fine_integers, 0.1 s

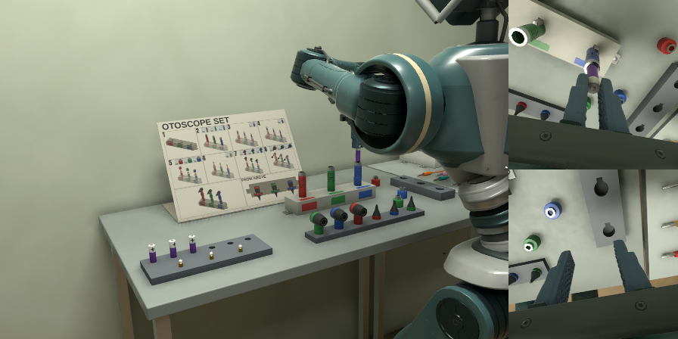R 389 -250 956, 0 0 -100, 1 -100 0, 46. L 500 -76 968, 0 1 -100, 21 -98 -1, 13. Base. Camera -587 796 1248, 87 -42 -24, -44 -89 -5
38863,-25032,95581,31391,84,-36,4550,50024,-7642,96826,-31183,-3286,-29,1304,0,0,0

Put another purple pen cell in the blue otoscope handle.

38875,-25008,95563,31390,83,-33,4550,50024,-7641,96226,-31188,-3284,-37,916,5,-3,-1
